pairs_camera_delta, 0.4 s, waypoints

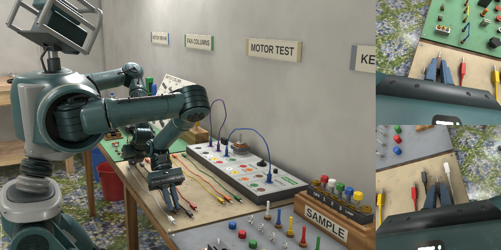R -43 254 1186, 30 85 -44, -91 12 -39, 11. L -227 149 1578, -29 51 81, 90 -12 41, 11. Base. Camera 572, -1 -96 -26

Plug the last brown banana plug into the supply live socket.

R: position x=+22 y=-65 z=-12 rotation rx=+17.0 ry=+13.6 rz=-3.1 grip=-11 | L: position x=+25 y=-64 z=-20 rotation rx=-10.9 ry=-3.2 rz=-14.1 grip=-11
